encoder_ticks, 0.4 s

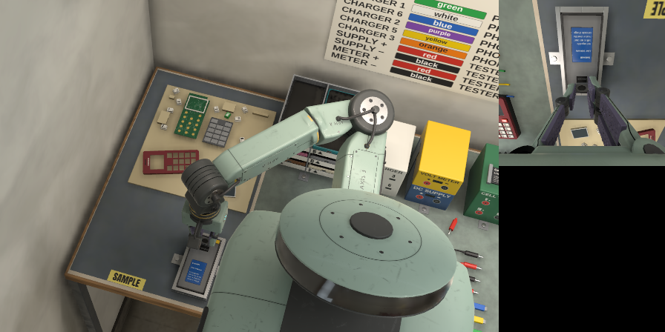R joints 2 104 -75 138 -70 90 -42, 332 285 53, 1 -1 -100, 1 100 -1, 20. Torso joints 577. Base. Camera -330 93 1525, 50 9 -86, 26 -97 5
2075,3229,1197,3623,1255,3072,1575,20,577,0,0,2048

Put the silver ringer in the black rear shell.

2066,3218,1167,3637,1229,3051,1591,16,577,0,0,2048
